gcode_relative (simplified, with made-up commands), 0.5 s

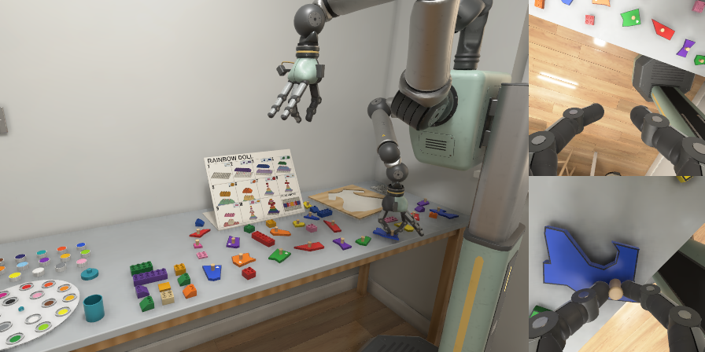R 205 -31 36, -6 -3 -100, -87 -48 7, 8, tips 0 -15 144, 23 98 133, 0 11 146, -23 98 133. L 286 443 497, 0 0 -100, 0 -100 0, 24, tips 0 22 145, 23 -100 131, 0 -20 146, -23 -100 131. Base. Camera -300 1139 608, 69 -66 -30, -68 -73 3

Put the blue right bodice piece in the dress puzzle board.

T1 G91 G1 X41.1 Y-29.2 Z47.3 A0.0 B-0.1 C-13.1 S0.0
T1 M100 (index) 0.0 -4.1 3.2
T1 M100 (middle) 0.0 -0.9 0.0
T1 M100 (ring) 0.0 -4.1 3.3
